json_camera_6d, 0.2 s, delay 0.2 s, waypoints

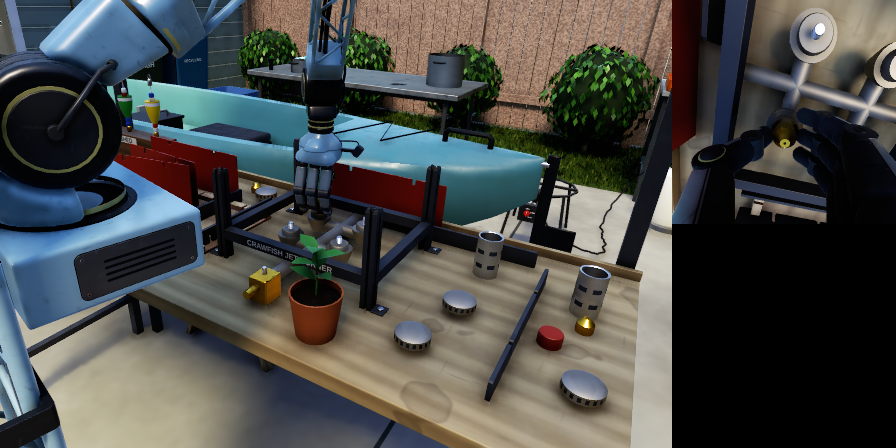R -40 -56 1180, -3 90 42, -31 40 -86, 29, tips 0 -26 176, 30 24 178, 0 26 178, -30 25 178. Base. Camera 544, 3 -91 -42
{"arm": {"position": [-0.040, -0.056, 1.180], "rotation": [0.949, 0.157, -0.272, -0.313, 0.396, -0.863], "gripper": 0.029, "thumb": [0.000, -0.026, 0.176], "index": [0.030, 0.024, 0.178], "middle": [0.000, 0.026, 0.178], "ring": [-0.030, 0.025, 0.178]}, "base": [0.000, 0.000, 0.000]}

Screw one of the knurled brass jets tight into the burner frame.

{"arm": {"position": [-0.040, -0.056, 1.180], "rotation": [0.942, 0.166, -0.290, -0.333, 0.393, -0.857], "gripper": 0.013, "thumb": [0.000, -0.020, 0.173], "index": [0.030, 0.022, 0.178], "middle": [0.000, 0.022, 0.177], "ring": [-0.030, 0.021, 0.177]}, "base": [0.001, 0.000, 0.000]}
